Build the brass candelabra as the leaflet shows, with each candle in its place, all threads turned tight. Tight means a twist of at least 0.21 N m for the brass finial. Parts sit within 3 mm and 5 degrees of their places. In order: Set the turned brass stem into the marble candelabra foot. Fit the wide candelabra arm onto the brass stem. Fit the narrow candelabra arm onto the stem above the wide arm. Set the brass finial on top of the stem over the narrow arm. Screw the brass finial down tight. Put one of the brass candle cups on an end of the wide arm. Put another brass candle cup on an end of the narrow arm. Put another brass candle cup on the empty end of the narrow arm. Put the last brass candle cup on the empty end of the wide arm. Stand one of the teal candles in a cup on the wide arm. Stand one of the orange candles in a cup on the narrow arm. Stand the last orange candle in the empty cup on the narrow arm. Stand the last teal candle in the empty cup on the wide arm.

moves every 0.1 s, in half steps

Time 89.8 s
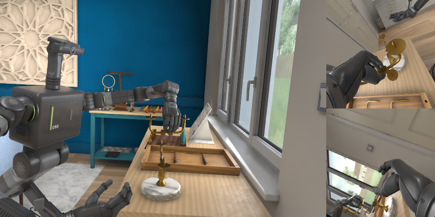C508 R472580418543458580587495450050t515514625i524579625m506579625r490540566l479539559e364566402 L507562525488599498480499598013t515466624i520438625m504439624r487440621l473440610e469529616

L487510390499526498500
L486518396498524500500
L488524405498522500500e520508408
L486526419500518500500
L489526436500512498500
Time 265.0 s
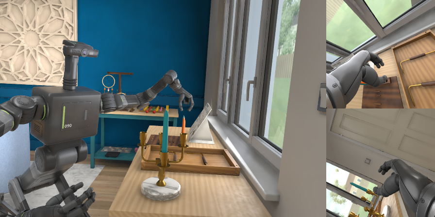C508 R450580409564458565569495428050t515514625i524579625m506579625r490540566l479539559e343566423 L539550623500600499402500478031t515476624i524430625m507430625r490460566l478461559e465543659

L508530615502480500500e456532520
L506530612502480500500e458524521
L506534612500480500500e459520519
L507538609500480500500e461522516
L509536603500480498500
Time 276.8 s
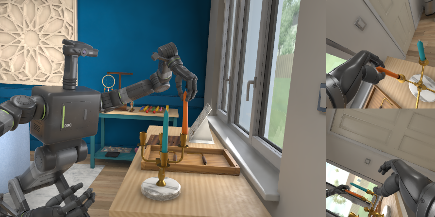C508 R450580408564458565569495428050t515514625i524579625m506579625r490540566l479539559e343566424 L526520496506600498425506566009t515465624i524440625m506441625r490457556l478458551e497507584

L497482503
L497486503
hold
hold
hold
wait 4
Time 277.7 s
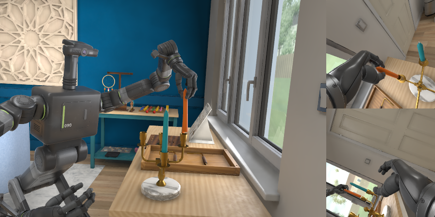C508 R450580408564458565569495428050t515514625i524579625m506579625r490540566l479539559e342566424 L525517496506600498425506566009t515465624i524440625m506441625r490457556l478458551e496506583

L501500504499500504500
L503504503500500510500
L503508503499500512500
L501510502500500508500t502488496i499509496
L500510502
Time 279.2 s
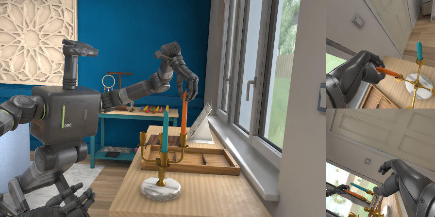C508 R450580409564458565569495428050t515514625i524579625m506579625r490540566l479539559e342566424 L526520496500600498425501566009t515465624i524440624m506442624r490457556l478458551e497508583

L500490502
L499484504
L497484503
hold
hold
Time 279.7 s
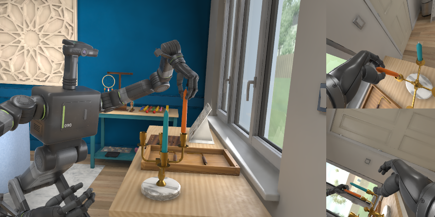C508 R450580408564458565569495428050t515514625i524579625m506579625r490540566l479539559e342566424 L526518496500600498425501566009t515465624i524440624m506442624r490457556l478458551e497507582

hold
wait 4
L501502502506500499500
L504506501510500500500
L502508500
L500510502
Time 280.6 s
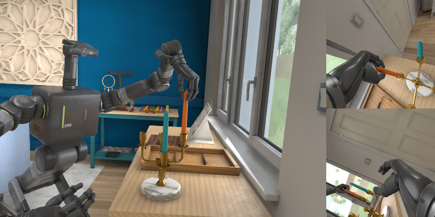C508 R450580408564458565569495428050t515514625i524579625m506579625r490540566l479539559e342566424 L526520496499600503425498566009t515465624i524440624m506442624r490457556l478458551e496506580

L499510504t503487496i498508498
L501510504500500500500
L501510504
L500512502
L500512502
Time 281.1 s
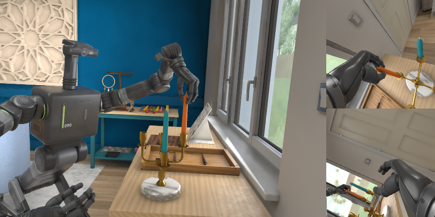C508 R450580408564458565569495428050t515514625i524579625m506579625r490540566l479539559e342566424 L526522496499600503425498566009t516465624i524440625m506442624r490457556l478458551e497508581

L499510504
L499510504
L499510504
L500510502
L500510502
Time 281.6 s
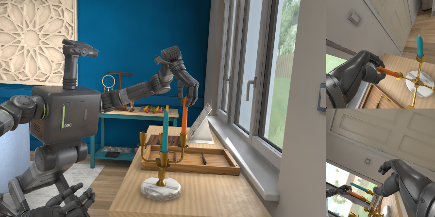C508 R450580408564458565569495428050t515514625i524579625m506579625r490540566l479539559e342566424 L526526496500600503425498566009t516465624i524440625m506442624r490457556l478458551e498510582

L499510504
L499508504t500487496m500504498
hold
hold
hold
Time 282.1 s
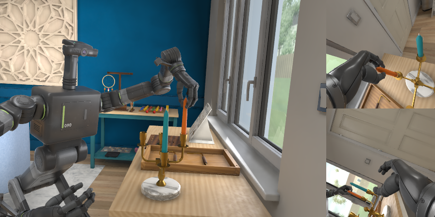C508 R450580408564458565569495428050t515514625i524579625m506579625r490540566l479539559e343566424 L526527496500600503425498566009t516465624i524440625m506442624r490457556l478458551e498511582

Lt500494498i499504498m500502499
L500498502t501500500i500501500m500501500
L500494502t500501500i500499500m500499500
L499486504t500501500i500498500m500498500
L499470504t500502500i500498500m500497500
L499454504t500502500i500497500m500497500
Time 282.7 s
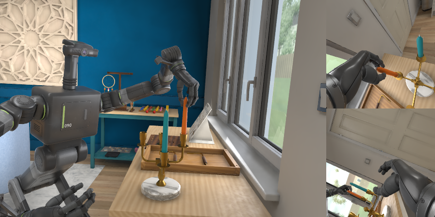C508 R450580408564458565569495428050t515514625i524579625m506579625r490540566l479539559e342566424 L526526496499600503425497566014t516467624i524438625m506440625r490457556l478458551e498510581

L497448503t500508500i500492500m500491500r500501502l500501503
L499448504t500508500i500493500r500502506e485472486
L504456507500498500500r500501505l501502506e484470490
L510464517500496500500t499503500m500497500r500501503l500501503e488476497
L523478540500488500500r500500502l500500503e498494516
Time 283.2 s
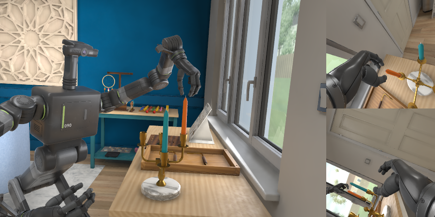C508 R450580408564458565569495428050t515514625i524579625m506579625r490540566l479539559e342566424 L527514497499600503424497565031t515476624i524430625m506431625r490459561l478460556e494503579

L536488566498482500500r500500502l500500502e507504539
L542500592498476500500r500500502e512512562
L541506606500474500500m500500501r500500502e509514576
L534514615500474498500r500500502l501500501
L530518618500474498500
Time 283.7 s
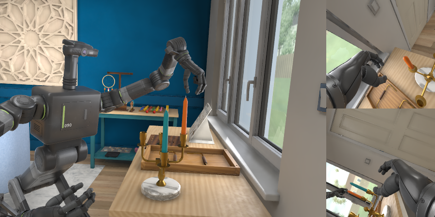C508 R450580409564458565569495428050t515514625i524579625m506579625r490540566l479539559e342566424 L536514518499600502413498550032t515477624i524430625m506430625r490459564l478460558e496506595

L524520617500474500500r500501501
L519522618500474500500r500501501l500501501
L515524619500474500500
L513524618500474500500e484528585
L512524616500476500500
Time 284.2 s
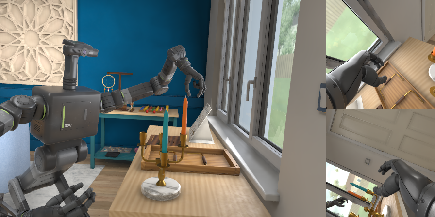C508 R450580409564458565569495428050t515514625i524579625m506579625r490540566l479539559e343566424 L541519545500600502405499531032t515477624i524430625m506430626r490460566l479461559e495514616

L509526617500476500500
L507528619502476500500
L505528616502476500500
L505528616500476500500
L503528616500476500500
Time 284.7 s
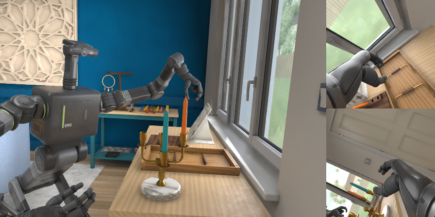C508 R450580409564458565569495428050t515514625i524579625m506579625r490540566l479539559e343566424 L543527576499600501400499509032t515477624i524430625m506430626r490460566l479461559e488524635

L501530617500476500500
L499530615500478500500
L499530615500478500500
L499530615500476500500
L497532616500476500500
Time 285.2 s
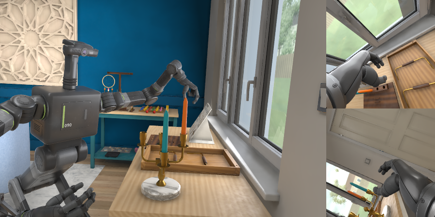C508 R451580409564458565569495428050t515514625i524579625m506579625r490540566l479539559e343566424 L543535605499600501401499489032t515477624i524430625m506430626r490460566l479461559e478535649

L497532616500478498500
L498534615500478498500
L498534615502476500500e458538529
Re496504499 L498534615500476500500e461540526
L498534613500476500500e462538520
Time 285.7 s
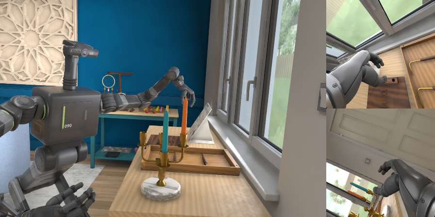C508 R450580409564458565569495428050t515514625i524579625m506579625r490540566l479539559e342567424 L542544631499600501404499471032t515477624i524430625m506430626r490460566l479461559e467544658

L498536613500476498500
L498538611500478498500
L498542613502476500500
L499540609500476500500
L500542603500476500500
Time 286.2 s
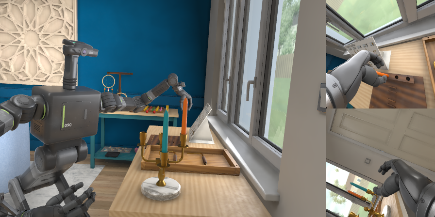C508 R450580409564458565569495428050t515514625i524579625m506579625r490540566l479539559e343566424 L542555662499600500413499450032t515477624i524430625m506430626r490460566l479461559e458551662

L502542597500478498500e484514507
L503538581502482499500e489512504
L505534567502484499500e491510502
L503528548500488498500
L503522531500490498500
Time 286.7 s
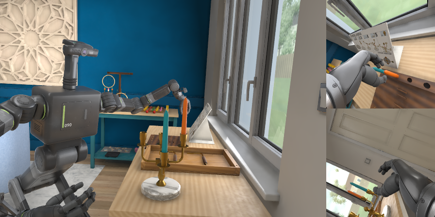C508 R450580409564459565569495428050t515514625i524579625m506579625r490540566l479539559e343566424 L543564682500600500422500438032t515477624i524430625m506430626r490460566l479461559e455553663

L502516517
L500510508
L497506503
L498500500
hold
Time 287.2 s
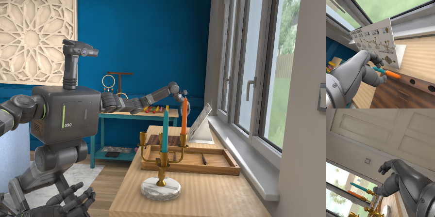C508 R450580409564458565569495428050t515514625i524579625m506579625r490540566l479539559e343566424 L543568685501600500423500436032t515477624i524430625m506430626r490460566l479461559e454554663

hold
hold
hold
L499496496
L499496494500498500500
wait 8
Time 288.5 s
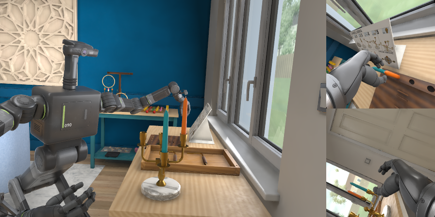C508 R450580409564458565569495428050t515514625i524579625m506579625r490540566l479539559e343566424 L543567684500600500424500435032t515477624i524430625m506430626r490460566l479461559e454554663

L499516498
L499536498t500498500i499502500m500503499
L498552500t500492500i499507500m500509499
L499552498t500489500i500511500m500512500
L498546500t500489500i500510500e489516502
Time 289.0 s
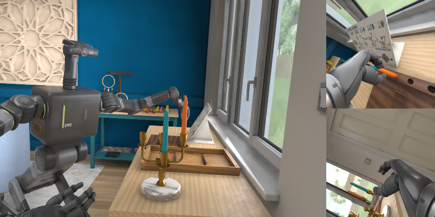C508 R450580409564459565569495428050t515514625i524579625m506579625r490540566l479539559e343566424 L543578684500600500424500435015t515468624i524438625m506439625r490460566l479461559e451556664

L499534498t501496499i500501500m500501500
L499518498t501491497i499502499m500502498r500499498l500499498
Lt502486495i499506498m500505497r500500497l501500497
Li499508497m500507497l501499497
L500498500t501487496i499509497m499507497r500500497l501499498
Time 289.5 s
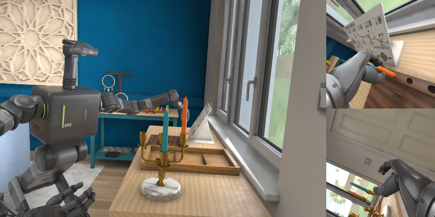C508 R450580409564458565569495428050t515514625i524579625m506579625r490540566l479539559e343566424 L543581684501600500424500435010t515465623i524439625m507441624r490460563l479461557e449558664

Lr500500497l501500498
Ll500500498
Lt502487496m500505498r500500497l500500498
Ll500500498
hold
Li498509497r500499498l500499498
hold
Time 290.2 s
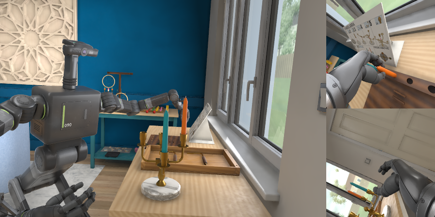C508 R450580409564458565569495428050t515514625i524579625m506579625r490540566l479539559e343566424 L543581684500600500424500435009t515464623i524439625m506442624r490460559l479460553e449558664

hold
Lr499499498l500499499
L500500500
hold
Lr500498499
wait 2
L499482498
L499464498
L499452496
